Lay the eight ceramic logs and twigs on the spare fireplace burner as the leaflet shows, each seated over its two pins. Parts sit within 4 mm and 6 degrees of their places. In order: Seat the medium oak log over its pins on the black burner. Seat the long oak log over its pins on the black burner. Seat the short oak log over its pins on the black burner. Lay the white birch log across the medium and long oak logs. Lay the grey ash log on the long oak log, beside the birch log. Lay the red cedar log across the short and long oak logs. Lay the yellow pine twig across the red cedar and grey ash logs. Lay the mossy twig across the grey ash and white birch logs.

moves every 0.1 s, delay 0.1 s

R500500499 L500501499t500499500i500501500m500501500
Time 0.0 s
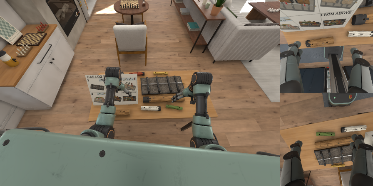C559 R576660330500600500400500509126t500425646i512574647m488574647e570627254 L466667345500600500600500491126t500575645i512426647m488426647e458625267

R500498500501500500500 L499502498500502500500t500491500i500509500m500509500
R501494500503500499500 L498505497500505500500t500488500i500512500m500512500
R504485502509500497500 L496512495500512500500t500489500i500511500m500511500
R507475504515500495500 L493520493499520500500t500492500i500511500m500511500
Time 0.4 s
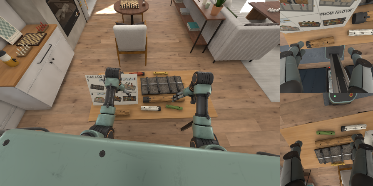C559 R577657330501600504400501509126t500425646i512574647m488574647e570627254 L465668344500600500599500485113t500565646i512436647m488436647e458626266

R509463506520499493500 L491527490499529500500t500493500i500511500m500511500
R510453507525499491500 L489534487500537500500t500494500i500511500m500511500
R509448506527499491500 L486539484500542499500t500494500i500509500m500509500
R507448504527498491500 L486540483500544499500t500494500i500504500m500504500
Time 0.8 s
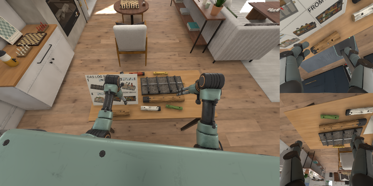C559 R581639334512592536401509510126t500425646i512574647m488574647e572628247 L461681339499600499580500440092t500557646i512448647m488448647e454627262

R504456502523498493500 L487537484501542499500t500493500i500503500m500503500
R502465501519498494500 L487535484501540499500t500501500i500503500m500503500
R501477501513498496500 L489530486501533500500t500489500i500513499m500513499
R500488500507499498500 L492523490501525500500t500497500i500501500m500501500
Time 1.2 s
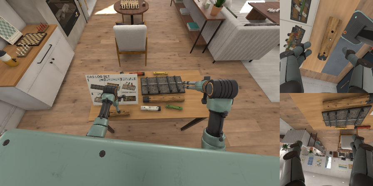C559 R583620336519575564402515511126t500425646i512574647m488574647e575629239 L455697333500600499531499405083t500552646i512453647m488453647e448630256

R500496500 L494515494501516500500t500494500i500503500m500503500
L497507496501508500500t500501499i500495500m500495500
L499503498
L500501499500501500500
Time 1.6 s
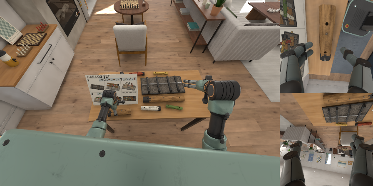C559 R583618337519572567402516511126t500425646i512574647m488574647e575629238 L453702330500600500510500401074t500547646i512456647m488456647e446630252

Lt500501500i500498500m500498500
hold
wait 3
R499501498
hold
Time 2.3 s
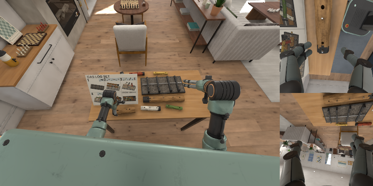C559 R583618337519572566402516511126t500425646i512574647m488574647e575629238 L453702331500600500510500401078t500548645i512453647m488453647e446630253

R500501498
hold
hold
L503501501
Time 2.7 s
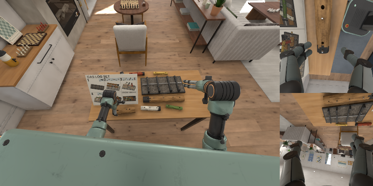C559 R583619336519572566402516511126t500425646i512574647m488574647e575629237 L454702331500600500510500401078t500548645i512453647m488453647e446630253

L507501503
L515501505
L521501507500499500500
L522500508
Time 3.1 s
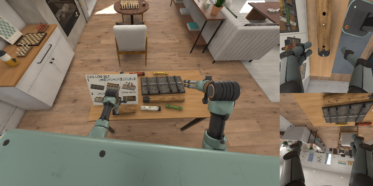C559 R583618336519572566402516511126t500425646i512574647m488574647e575629237 L459702332500600500510500401078t500548645i512453647m488453647e449630254

L518500507
L512500505
L506500502
hold
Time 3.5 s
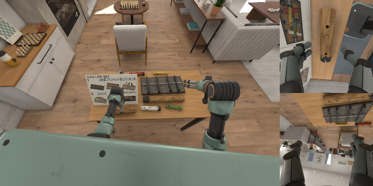C559 R583619336519572566402516511126t500425646i512574647m488574647e575629237 L465702336500600500511500401078t500548645i512453647m488453647e454628258

hold
hold
hold
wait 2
L499502498
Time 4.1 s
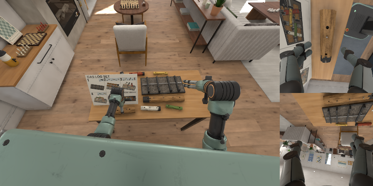C559 R583619336519572566402516511126t500425646i512574647m488574647e575629237 L466702336500600500511500401078t500548645i512453647m488453647e455628258

hold
hold
hold
L500508499t500494500i500505500m500505500
L500516499
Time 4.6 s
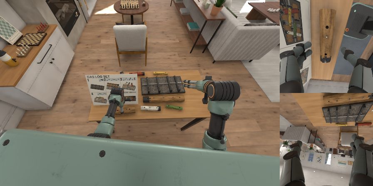C559 R583619336519572566402516511126t500425646i512574647m488574647e575629237 L465702335500600500511500401078t500548645i512453647m488453647e455628258

L500522500i500505500m500505500
L500526500t500496500i500505500m500505500
L500527500t500496500i500505500m500505500
L500525499t500495500i500505500m500505500
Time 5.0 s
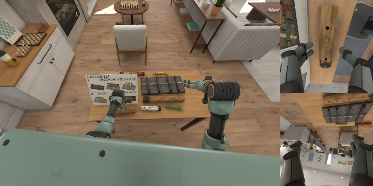C559 R583619336519572566402516511126t500425646i512574647m488574647e575629237 L466711335500600500511500401067t500542646i512459647m488459647e454628261

L500519499t500495500i500505500m500505500
L499513499t500495500i500505500m500505500
L499506500t500495500i500505500m500505500
Lt500495500i500505500m500505500
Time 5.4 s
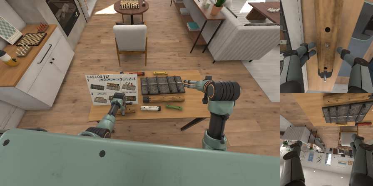C559 R583619336519572566402516511126t500425646i512574647m488574647e575629237 L466720335500600500511500401056t500537646i512464647m488464647e454627265

L500501499t500495500i500505500m500505500
Lt500501500i500505500m500505500
Lt500493499i500505499m500505499
L500498499t500480495i500514497m500514497
L499494499t500468489i500522494m500521494
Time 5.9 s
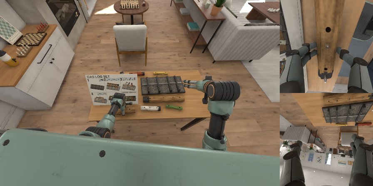C559 R583619336519572566402516511126t500425646i512574647m488574647e575629237 L466720336500600500511500401049t500535646i512468647m488469647e454627265

L496484498500505500500t500468488i500524493m500524493
L492476497500512500500t500468487i500526492m500526492
L485470495501523500500
L479468492501534500500t500469488
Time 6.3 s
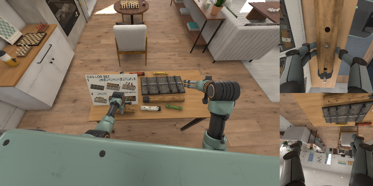C559 R583619336519572566402516511126t500425646i512574647m488574647e575629237 L464714335500600500502500400046t500531645i512469647m488469647e453628261

L476467489500540500500
L476467489500542500500
L478467488500544501500
L479466486500545501500
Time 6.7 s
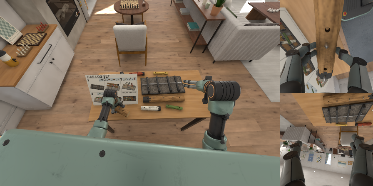C559 R583619336519572566402516511126t500425646i512574647m488574647e575629237 L454699331500600501448501415046t500531645i512469647m488469647e446630252

L481467485500544501500
L483466485500545501500
L486469485500542501500
L488471485500540501500
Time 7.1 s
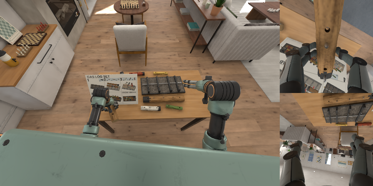C559 R583619336519572566402516511126t500425646i512574647m488574647e575629237 L446684325500600501406500467046t500531645i512469647m488469647e438630245

L491477487500532501500
L494483491500523500500
L497491494499513500500
L498495497499507501500
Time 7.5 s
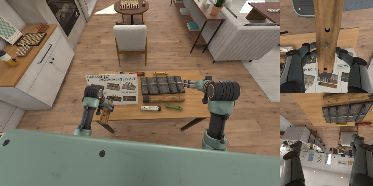C559 R583618337519572566402516511126t500425646i512574647m488574647e575629238 L442673320500600502401499515046t500531645i512469647m488469647e431630241

hold
hold
hold
hold
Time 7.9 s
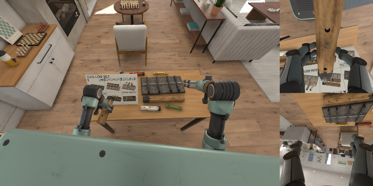C559 R583619336519572566402516511126t500425646i512574647m488574647e575629237 L441672319499600501402499521046t500531645i512469647m488469647e431630241

B501500499
B505497493
B513491481
B523484467
L505500502500500500500 B531479455
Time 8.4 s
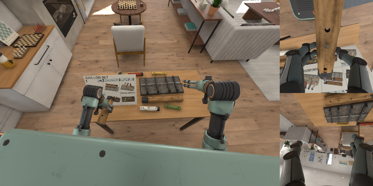C559 R584618337519572567402516511126t500425646i512574647m488574647e577629239 L442672320499600501402499521046t500531645i512469647m488469647e433630243

B538473444
B543469436
B547466431
B549465427
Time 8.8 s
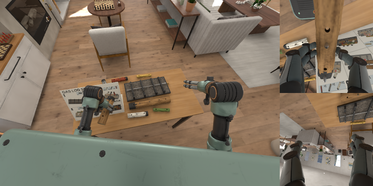C560 R585618334519573566402516511126t500425646i512574647m488574647e584628231 L444672316500600501402500521046t500531645i512469647m488469647e436629235

B548465428
B546467430
R499498495 B544469435
B538473444
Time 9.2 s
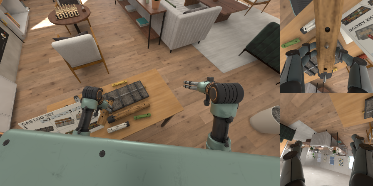C560 R583619332519573566402516510126t500425646i512574647m488574647e577628228 L441672314499600501402499521046t500531645i512469647m488469647e429628232

B531478453
B522485467
L498499496 B514491479
hold
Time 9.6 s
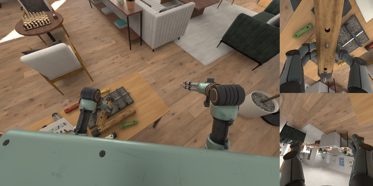C560 R582618330519572566402515511126t500425646i512574647m488574647e575628228 L440671313499600501402499521046t500531645i512469647m488469647e427628230

R497500499
L496501498
hold
hold
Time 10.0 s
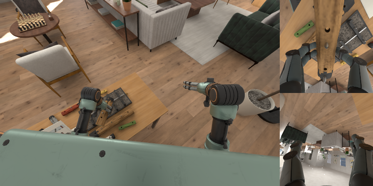C560 R582617331519572567402516511126t500425646i512574647m488574647e576628229 L441671313499600501402499521046t500531645i512469647m488469647e429628232

hold
hold
R501506498e496506513 L500505498e505507514
R499513496e496514513 L499513497e505515514
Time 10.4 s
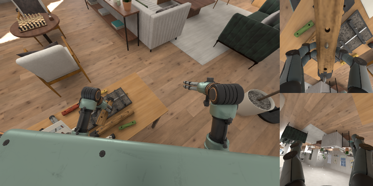C560 R582618331519572566402516511126t500425646i512574647m488574647e576628229 L441671314499600501402499521046t500531645i512469647m488469647e428628232

R499520496e495520512 L498520497e505521514
R500525498e495521511 L499524498e505522514
R501526499e495521511 L500524498e505522514
R502524498e496521512 L500522499e505522514
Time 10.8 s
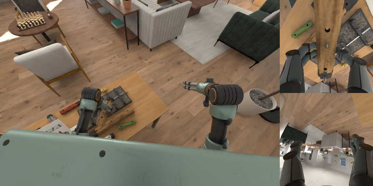C560 R582618331519572567402516511126t500425646i512574647m488574647e576628229 L441672314499600501402499521046t500531645i512469647m488469647e429628232

R501518498e498520515 L500517499e504522515
R501510498e498516518 L500510498e504518516
hold
hold
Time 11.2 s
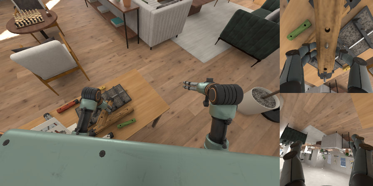C560 R582618331519572567402516511126t500425646i512574647m488574647e576628229 L441671314499600501402499521046t500531645i512469647m488469647e429628232

hold
R501502497
hold
L497501499500502500500
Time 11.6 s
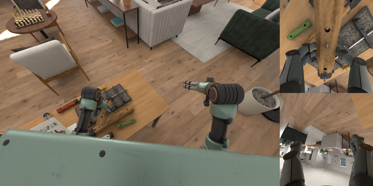C560 R582617331519572566402516511126t500425646i512574647m488574647e576628230 L441671314499600501402499521046t500531645i512469647m488469647e429628233

L492503500500505500500
L482508502499513500500
L470514504499522500500
L460518505499528500500
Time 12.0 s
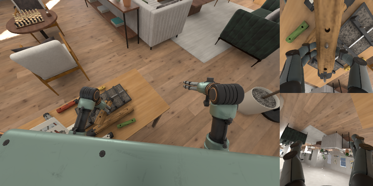C560 R582618331519572566402516511126t500425646i512574647m488574647e576628230 L437673315499600500405499531046t500531645i512469647m488469647e423627233

L452520505499533500500
L452517505500531500500
L461512504501524500500
R502501498 L474507501501516500500
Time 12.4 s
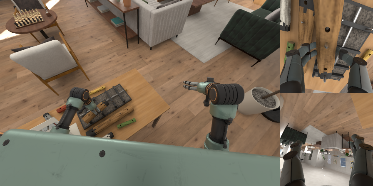C560 R582617331519572566402516511126t500425646i512574647m488574647e576628230 L419681318500600499429501570046t500531645i512469647m488469647e405620236

L486503499501508500500
L494501499501504500500
hold
hold
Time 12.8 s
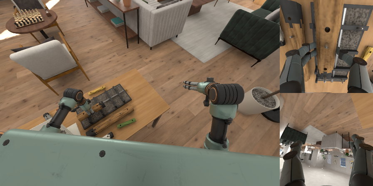C560 R582617331519572566402516511126t500425646i512574647m488574647e576628230 L411684318500600500441501581046t500531645i512469647m488469647e398616237

hold
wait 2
L499498497
hold
hold
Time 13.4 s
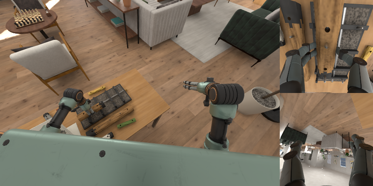C560 R582617331519572566402516511126t500425646i512574647m488574647e576628230 L411683318500600500441500581046t500531645i512469647m488469647e398616237

L499500498
L498502498
L498504499500499501500
L498505499
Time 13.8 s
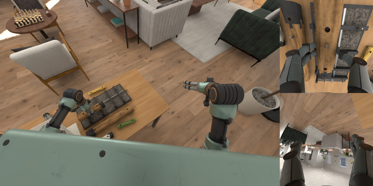C560 R582617331519572566402516511126t500425646i512574647m488574647e576628230 L411684318500600500441500581046t500531645i512469647m488469647e398616236

L499504499
L499506498
L499508498
L500509498
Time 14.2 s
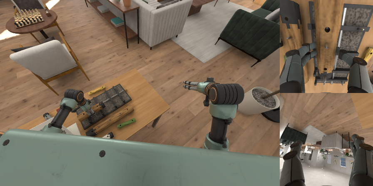C560 R582617331519572566402516511126t500425646i512574647m488574647e576628230 L410686319500600500441500581046t500531645i512469647m488469647e400617237

L500509498
L500510498
L500509498
L499507498
